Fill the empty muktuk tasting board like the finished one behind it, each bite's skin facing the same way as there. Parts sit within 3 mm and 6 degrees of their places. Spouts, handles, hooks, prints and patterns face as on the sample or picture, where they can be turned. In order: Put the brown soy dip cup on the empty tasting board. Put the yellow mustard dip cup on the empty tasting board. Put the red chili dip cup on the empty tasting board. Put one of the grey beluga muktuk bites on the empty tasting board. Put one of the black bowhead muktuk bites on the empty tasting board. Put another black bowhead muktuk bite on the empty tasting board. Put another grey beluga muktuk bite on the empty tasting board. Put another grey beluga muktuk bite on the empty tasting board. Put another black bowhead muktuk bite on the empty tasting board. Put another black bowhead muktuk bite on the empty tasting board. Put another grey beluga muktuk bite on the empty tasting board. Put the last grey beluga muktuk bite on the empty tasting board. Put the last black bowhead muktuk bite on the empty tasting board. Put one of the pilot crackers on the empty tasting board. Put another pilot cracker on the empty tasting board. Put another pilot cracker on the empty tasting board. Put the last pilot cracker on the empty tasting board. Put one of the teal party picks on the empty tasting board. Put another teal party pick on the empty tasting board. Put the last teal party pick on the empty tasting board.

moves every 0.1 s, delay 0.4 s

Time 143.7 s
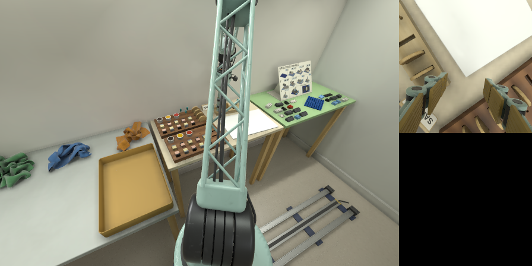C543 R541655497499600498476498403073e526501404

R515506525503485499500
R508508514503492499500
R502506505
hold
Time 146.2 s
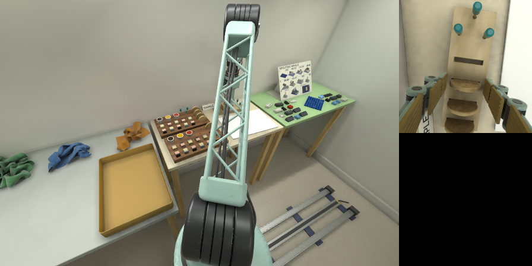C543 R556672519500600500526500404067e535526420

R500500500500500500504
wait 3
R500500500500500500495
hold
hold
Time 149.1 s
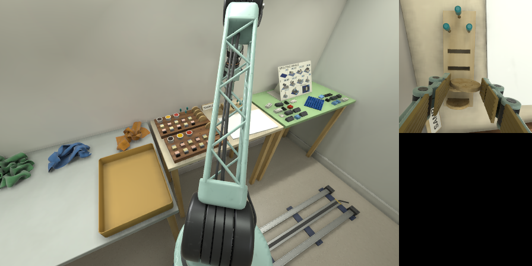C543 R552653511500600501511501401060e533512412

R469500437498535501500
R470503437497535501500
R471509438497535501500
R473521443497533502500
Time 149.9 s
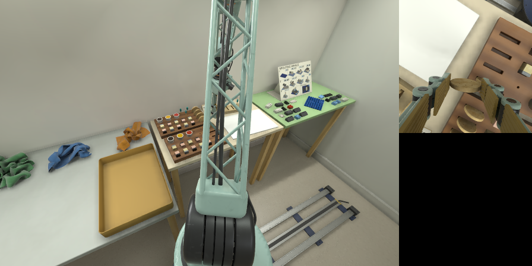C543 R526654459501600503420503440060e517478383

hold
R500501500
R501500500499500500500
hold
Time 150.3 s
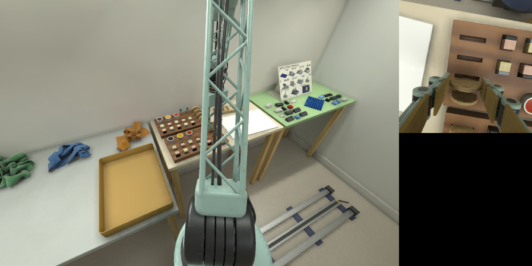C543 R521664449501600501410501457060e515480385

hold
hold
R500503500
R500506500
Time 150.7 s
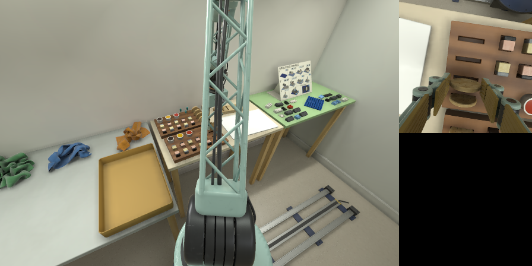C543 R521664449500600500410500457060e515480385

R500508500
R500508500
R500509500
R500509500
R500509500
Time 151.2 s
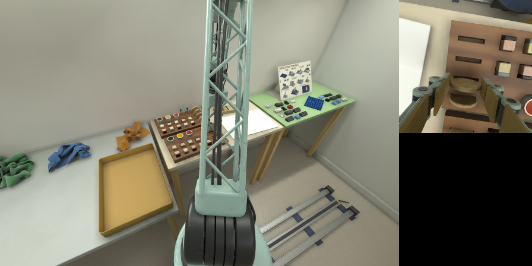C543 R521665449500600500410500457060e515481386

R500507500
R500506500
R500504500500500500509
hold
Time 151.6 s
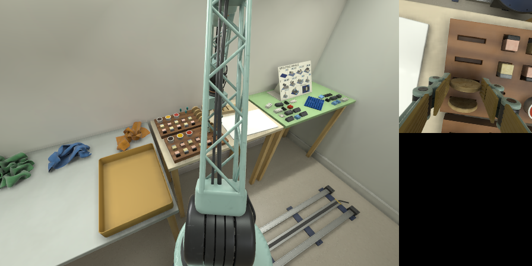C543 R521669449500600500410500457060e516483389

hold
hold
hold
hold
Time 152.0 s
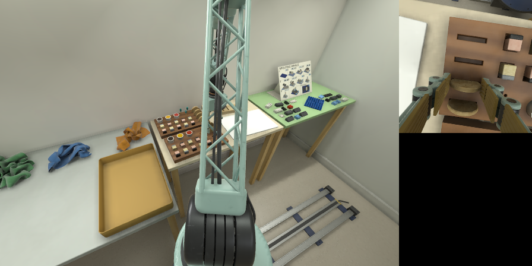C543 R521672449500600500410500457060e516485390

R500496500
R500491500
R500479500
R500469500
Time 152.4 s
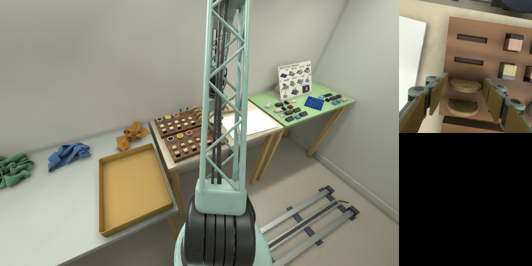C543 R521672449500600500410500457069e516485390

R501466502500499500500
R502472506500496500504
R506484517499490500500
R510493529499483500500
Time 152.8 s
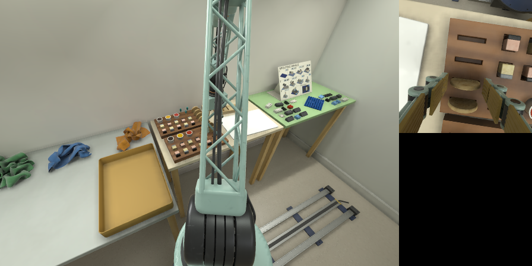C543 R521666449500600500410500457069e515480385

R515500545499474500500
R519501555500468500500
R521501561501465500500
R522501562501463500500
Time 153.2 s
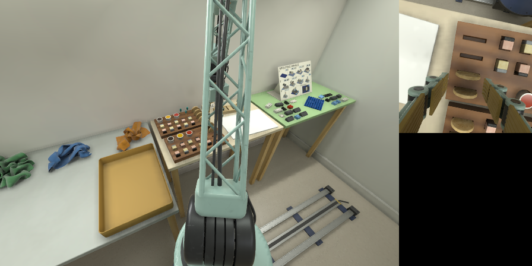C543 R523656454501600500414501449073e516478383

R522501562502463500500
R522501563502463500500
R521501562503464500500
R520502561503465500500
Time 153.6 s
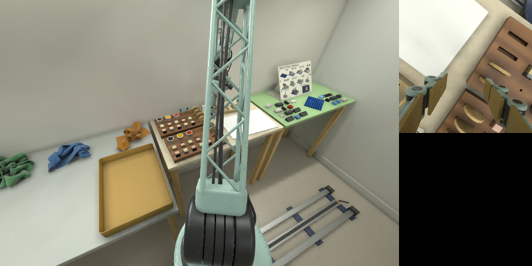C543 R531656475500600499446499416073e521490395

R518502552503470499500
R515502542503476499500
R509505527503484499500
R505508514503492500500
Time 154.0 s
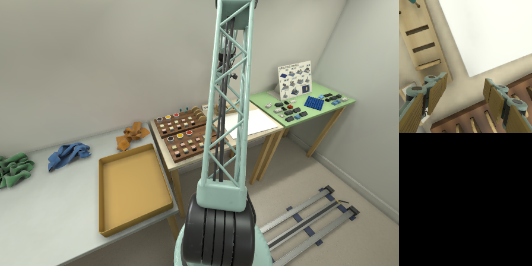C543 R540655500499600498495498400073e526505408

R501507505503497500500
R500503502
hold
hold
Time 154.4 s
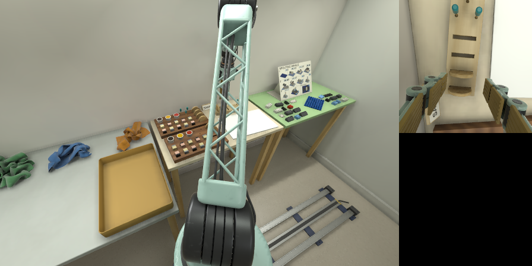C543 R545657515500600498526498403073e529516415

hold
hold
R500503500
R500507500
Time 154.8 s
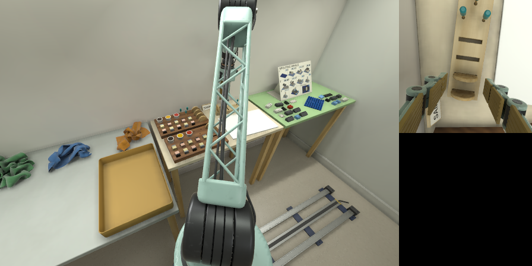C543 R546658516500600500527500404073e529515414

R500513500
R500517500
R500520500
R500521500
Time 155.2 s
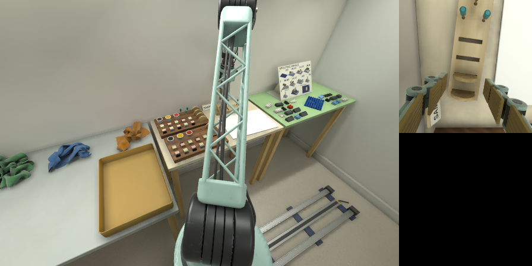C543 R546658516500600500527501404073e529515415

R500519500
R500516500
R500510500
R500506500
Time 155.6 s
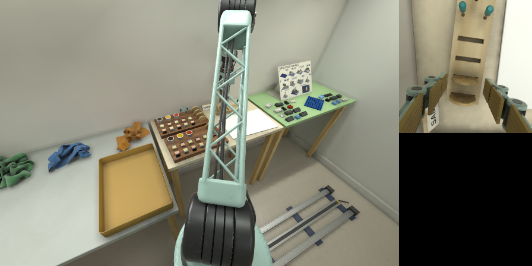C543 R546666516500600500527500404073e529519417

hold
hold
hold
R500499500500500500487
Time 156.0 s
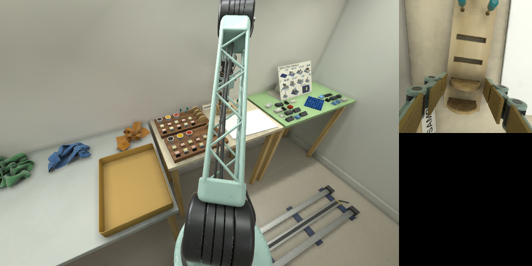C543 R546672516500600500527500404073e530522418

hold
hold
hold
hold
hold
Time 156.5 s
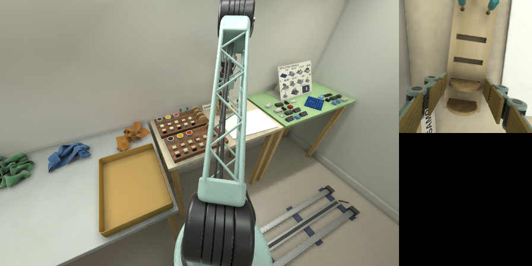C543 R546672516500600500527500404073e530522418

hold
hold
R500500500500500500504
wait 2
R500500500500500500495
hold
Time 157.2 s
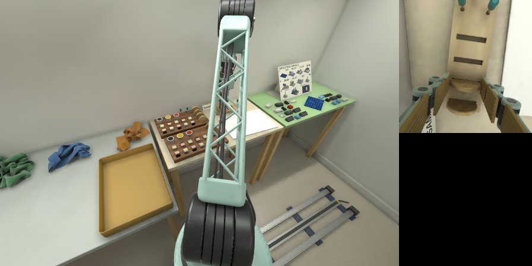C543 R546672516500600500527500404060e530522418

hold
hold
hold
hold
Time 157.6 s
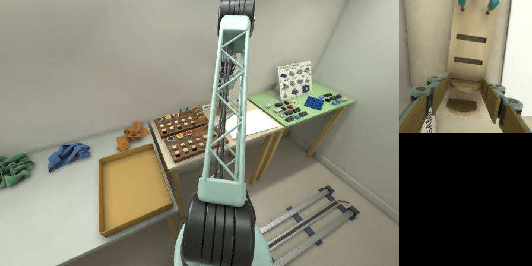C543 R546672516500600500527500404063e530522418

hold
R500498500
R500496500
R500495500
R500495500
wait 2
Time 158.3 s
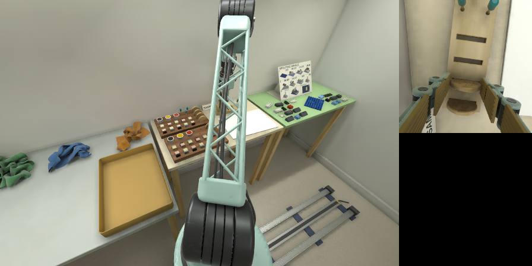C543 R546671516500600500527500404060e530521418

hold
R500500500
hold
R500498500
